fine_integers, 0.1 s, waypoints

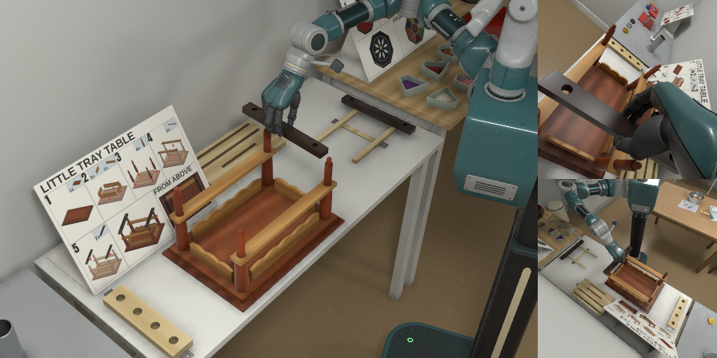R 532 -23 273, -1 0 -100, 34 94 0, 25, tips 16 27 125, 21 68 127, 4 67 126, -10 40 66, -21 39 60. Base. Camera 83 1264 1308, 27 -70 -66, -93 -36 1
53199,-2323,27315,-5445,-30868,43,2519,1629,2714,12515,2058,6772,12670,392,6694,12628,-1037,3989,6590,-2136,3902,5979,0,0,0

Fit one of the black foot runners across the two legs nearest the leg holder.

54804,3168,27408,-5434,-30863,48,1135,1622,4059,12179,2037,6193,12557,434,5942,12361,-1046,3986,6587,-2095,3902,6037,-77,-9,1
